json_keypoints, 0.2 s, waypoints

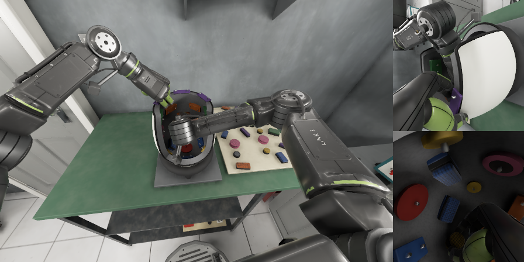R 538 -119 128, 45 -72 -53, 78 60 -16, 13, tips 14 27 124, 15 64 125, 7 45 63, -10 43 56, -22 42 51. L 556 -3 258, 59 -22 -78, 63 72 28, 15, tips 14 -32 124, 23 -61 125, 5 -61 125, -10 -43 56, -22 -42 51. Base. Camera 106 -20 510, 71 -18 -68, -24 -97 0
{"right": {"points": [484.3, -32.3, 190.9, 525.4, -128.8, 130.4, 550.9, -109.2, 125.2], "thumb": [14.3, 27.0, 124.3], "index": [15.1, 64.4, 125.4], "middle": [6.8, 44.7, 62.6], "ring": [-10.2, 42.7, 56.0], "little": [-21.8, 42.2, 51.0]}, "left": {"points": [485.7, 23.1, 352.2, 567.0, 9.7, 263.3, 545.0, -15.4, 253.7], "thumb": [13.9, -31.6, 123.9], "index": [22.8, -61.3, 124.9], "middle": [4.9, -61.4, 125.2], "ring": [-10.0, -43.1, 55.8], "little": [-22.0, -41.6, 50.8]}, "base": [0.0, 0.0, 0.000]}

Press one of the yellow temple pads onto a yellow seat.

{"right": {"points": [486.2, -35.1, 188.8, 532.1, -127.9, 127.2, 547.8, -115.8, 124.0], "thumb": [15.4, 34.0, 122.3], "index": [16.2, 57.4, 123.4], "middle": [6.8, 44.8, 62.6], "ring": [-10.3, 42.8, 55.8], "little": [-22.0, 42.1, 51.5]}, "left": {"points": [483.9, 21.7, 349.7, 560.7, 2.9, 258.9, 547.6, -11.8, 253.1], "thumb": [22.4, -83.6, 88.9], "index": [19.2, -34.2, 111.9], "middle": [5.0, -37.3, 111.2], "ring": [-10.3, -42.5, 56.0], "little": [-21.6, -41.6, 50.7]}, "base": [0.1, 0.1, 0.000]}
